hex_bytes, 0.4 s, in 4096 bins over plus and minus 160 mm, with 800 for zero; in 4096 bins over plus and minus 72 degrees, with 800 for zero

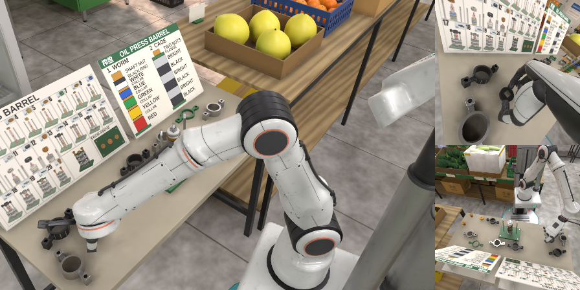R -293 941 647, -14 99 -2, -13 0 99, 21, tips 24 37 155, 24 96 156, 9 63 90, -14 59 81, -31 59 73. Base. Camera 959, 4 67 74, 100 -6 0

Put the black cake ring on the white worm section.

7459325638277FF6DAF3B8068447EE80C7BC7DE80080F7F37FE8147F0800800800800800800
